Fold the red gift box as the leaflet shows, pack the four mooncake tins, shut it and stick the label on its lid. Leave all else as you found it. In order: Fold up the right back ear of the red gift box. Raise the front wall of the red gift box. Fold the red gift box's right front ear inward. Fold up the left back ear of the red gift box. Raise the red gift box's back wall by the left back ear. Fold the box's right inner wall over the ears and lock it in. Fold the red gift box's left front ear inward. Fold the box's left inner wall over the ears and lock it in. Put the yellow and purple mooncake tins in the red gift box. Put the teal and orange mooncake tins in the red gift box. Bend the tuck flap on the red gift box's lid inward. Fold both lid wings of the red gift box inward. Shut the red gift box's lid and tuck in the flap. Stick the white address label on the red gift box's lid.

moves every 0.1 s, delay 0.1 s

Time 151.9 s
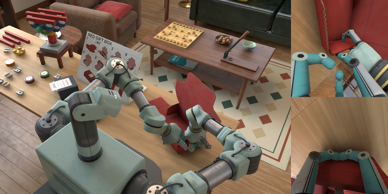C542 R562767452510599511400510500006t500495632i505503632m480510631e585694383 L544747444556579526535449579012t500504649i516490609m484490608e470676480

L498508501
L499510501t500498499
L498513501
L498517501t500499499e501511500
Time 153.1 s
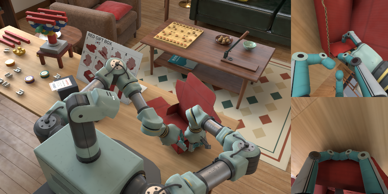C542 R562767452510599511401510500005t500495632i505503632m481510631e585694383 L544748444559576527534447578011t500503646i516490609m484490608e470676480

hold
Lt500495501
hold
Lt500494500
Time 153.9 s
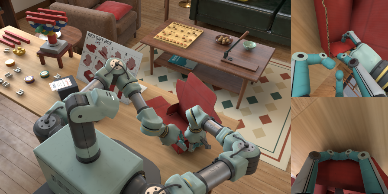C542 R562767452510599511401510500005t500495632i505503633m481509631e585694383 L544748444559576527533446578010t500501648i516490609m484490608e470676480

hold
L497524502
L496524503
L495524504
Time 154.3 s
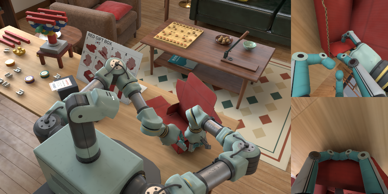C542 R562767452510599511400510500005t500495632i505503632m481509631e585694383 L544748444559576527533446578010t500501648i516490609m484490608e470676480

L495524504t500494498e499512501
Lt500493496e500510501
hold
hold
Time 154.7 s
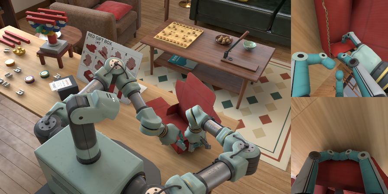C542 R562767452510599511400510500005t500495632i505503632m481509631e585694383 L543749445559576527533447578011t500504649i516490609m484490608e469676480

Lt500490495
Lt500490495
Rt500516487i477487479m516492488 Lt500489495
Rt500513490i481489484m511495492
Rt500510493i485491489m508497495 Lt500488494
Rt500508494i487492491m505499497
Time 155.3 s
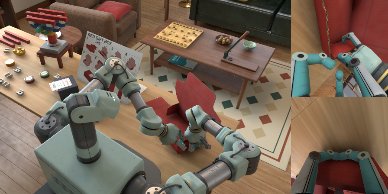C542 R562767452510599511400510500006t500495633i505503633m480509631e585694383 L543749445559576527533447578011t500503648i516490609m484490608e469676480

Rt500507495i489494493m504500498 Lt500487493
Rt500506496i490494494m503500499
Rt500505496i491495495m502501499 Lt500487493
Rt500505496i492495495m501501499 Lt500486493
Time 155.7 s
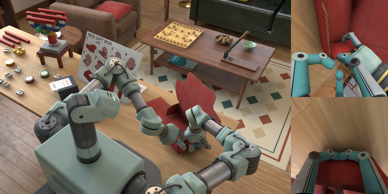C542 R562767452510599511400510500007t500494633i505503633m479510631e585694383 L543749446559576527533447578010t500502648i516490609m484490608e469676480

Rt500505496
Rt500505497i493496496
Rm502501500 Lt500486493
Rm501501500 Lt500485492
hold
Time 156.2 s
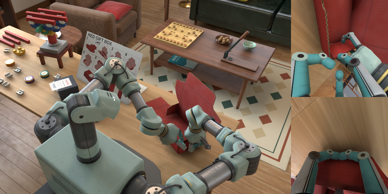C542 R561767452510599511400510500009t500493634i504503634m478511631e585694383 L543749446559576527533447578010t500502648i516490609m484490608e469676480

Ri494496496
Lt500485492
Lt500484491
hold
Rt500505497
L496521499498500505500t500484491
L496516498
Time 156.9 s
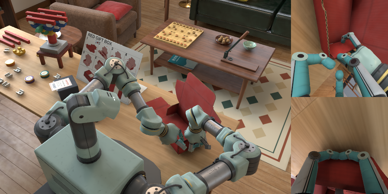C542 R561767452510599511400510500009t500493634i505503634m477512631e585694383 L543749446560576527533447578010t500501647i516490609m484490608e469676480

L496510498t500483491
L496504498
L496498498t500483490
L496489497t500485490
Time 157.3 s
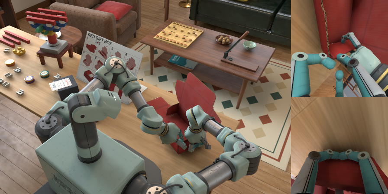C542 R562767452509599511400509500009t500493634i505503634m478513631e585694383 L543749446557578526534449579013t500494645i516490609m484490608e469675480

L497479500499500502500e496482500
L494475513494498503500t500495496
L488481529489495505500t500508505
L484487542485493507500t500511507
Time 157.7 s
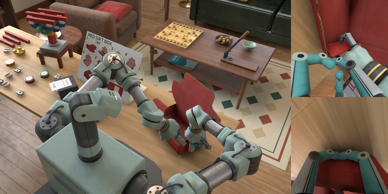C542 R562767452509599511400509500010t500493634i505503634m477513632e585694383 L541742449553581523534454582019t500485638i516490609m484490608e464670483

L483489546484493507500t500512507
L484489547483493508500t500510505
L484489546483493507500t500506503
Rt500504497 L484489545483493507500
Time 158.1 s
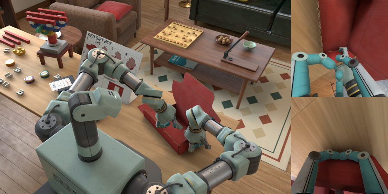C542 R562767452509599511400510500010t500493634i505503634m477513632e585694383 L536739465544589510530474592010t500499646i516490609m484490608e448669488

Ri495497497 L484490543484493507500e476498505
Rt500503497 L484493537487489506500e484498503
L485496530490485505500
L486499524492481504500
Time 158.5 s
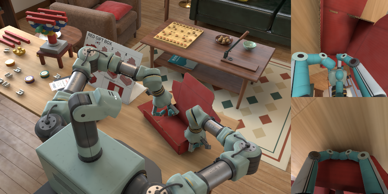C542 R562767452509599511400510500010t500493634i505503634m477513632e586694383 L531737479537593500520492598009t500500646i516490609m484490608e441669490

Rt500503497i495498497 L486501523493480503500
L486502522494479503500
L486502523494479503500
Rt500502497i496499497 L486501522494479503500
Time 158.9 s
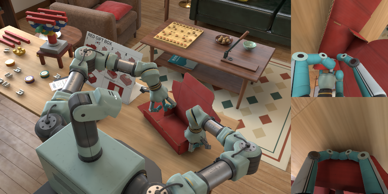C542 R562767452509599511400510500010t500492634i505503634m477513632e585694383 L526738487533594501496500600009t500500646i516490609m484490608e437670491

L486501523493479503500
L486501523493480504500
Ri496499497 L486501523493480504500
L486501523494480504500
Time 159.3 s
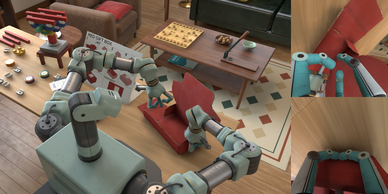C542 R562767452509599511400510500011t500492633i505503633m477513632e585694383 L522738495529596500472508596009t500500646i516490609m484490608e435671491

Rt500502498i496500497 L486501523494480503500
Rm501499500 L486501523494480503500
L487501521494481503500
L491500514496486502500
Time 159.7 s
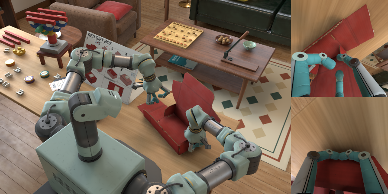C542 R561767452509599511400510500011t500492633i505504633m477513632e585694383 L517739504525597499450513585009t500500646i516490609m484490608e433672492

hold
hold
Rt500501498 L500499499
hold
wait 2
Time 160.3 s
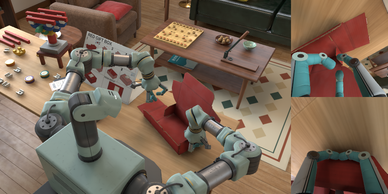C542 R562767452509599511400510500011t500491632i505504633m477513632e585694383 L516740506524597499444514582009t500500646i516490609m484490608e433672492

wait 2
Lt500504502i501500504m499500504
Lt500524508i508495521m492495521
Lt500548508i529483537m471483537
Lt500567501i543475534m456475534
Lt500559494i546474518m454473518
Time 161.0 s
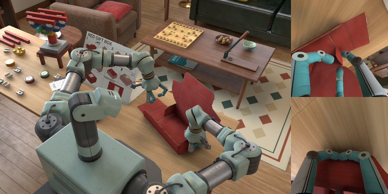C542 R562767452509599511400510500011t500491632i505504633m477513632e585694383 L516740506524597499444514582054t500532655i531482638m469482637e433672492

hold
Lt500517494
Li505497498m495497498
Lm498499499
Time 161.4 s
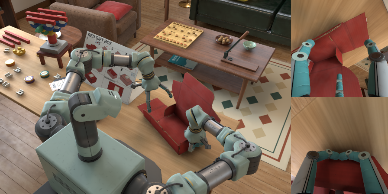C542 R562767452509599511400510500011t500491632i505504633m477513632e585694383 L516740506524597499444514582142t500581648i569460647m431460647e433672492

Ri497500498
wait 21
Ri496500498
L499502497500499501500
L498510495499498502500
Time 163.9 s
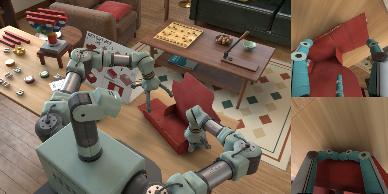C542 R562767452509599511400510500011t500492632i505504632m477513632e585694383 L516740506524597499444514582142t500582646i571459646m429459646e433672492

L497517493499497502500
L497521493499496502500
L498520494499496502500
L500518495
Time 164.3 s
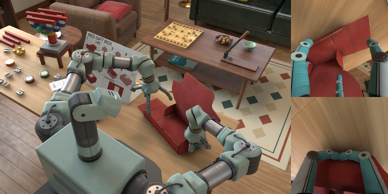C542 R562767452509599511400510500011t500492632i505504632m477513632e585694383 L515745504522598499441514580142t500582646i571459646m429459646e434675492

L502515497
L503513498
L502510499
hold
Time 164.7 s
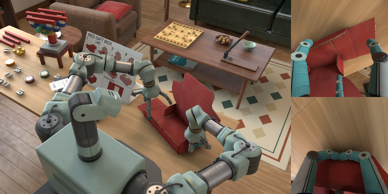C542 R562767452509599511400510500011t500492632i505504632m477513632e585694383 L516751503521598499440514578142t500582646i571459646m429459646e436678492

L500501499
hold
hold
hold
hold
hold
hold
hold
hold
hold
hold
Rt500502499
hold
hold
Ri496499498
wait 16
L499499501
L498499501
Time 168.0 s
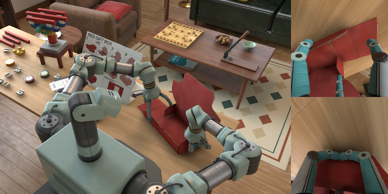C542 R562767452509599511400510500011t500492632i505504633m477513632e586694383 L516752503521598499440514579142t500582646i571459646m429459646e436679492

L498500500
L498501499
Rt500501499i496500498 L499502498t500495500i496502500m504503500
Lt500489501i492505501m508505501
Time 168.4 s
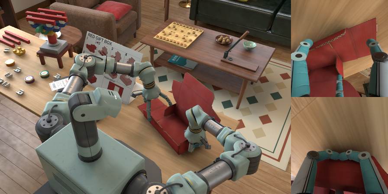C542 R562767452509599511400510500011t500492632i505504633m477513632e586694383 L515753504521598499440514579142t500582646i571459646m430459646e435679492

L501501498t500495501i494503502m506504502
L501500497500499499500t500493502i489506503m511506503
L501501497t500490502i484509503m517510504
L501501497
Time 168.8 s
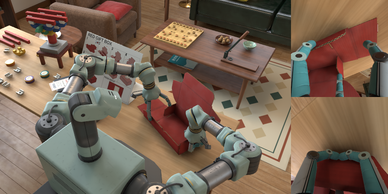C542 R562767452509599511400510500011t500492632i504504633m477513632e585694383 L516753503522598499439514578131t500573648i564464648m435463647e435679492

L501502498500499500500t500492501i487507502m515508503
Ri497499498 L501502498t500495500i490505501m513507501
L501502499t500495499i491505500
L501503498501499501500t500496499i490505500m511506500
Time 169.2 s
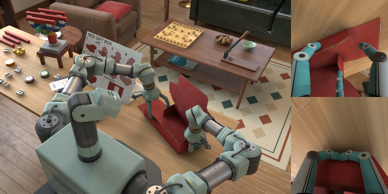C542 R561767452509599511400510500011t500492632i504504632m477513632e585694383 L516753503523597499439515578109t500562649i555470649m445469649e435680492

Lt500509497i507494497m492495497
Rt500502499 Lt500511498i509492497m491493497
L500503499500499501500i510490496m490493496
L500502499i505496498m493496497
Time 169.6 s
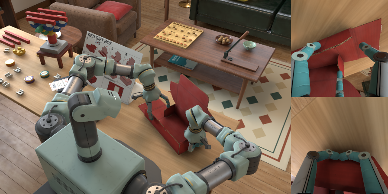C542 R561767452509599511400510500011t500492632i504504632m477513632e585694383 L517754503523597500439515578122t500569647i560466647m439464646e435680492

Lt500502500i501500500m497499499
Lt500501500
Li499501501m500501501
Rt500501499 Lt500499500m502502502
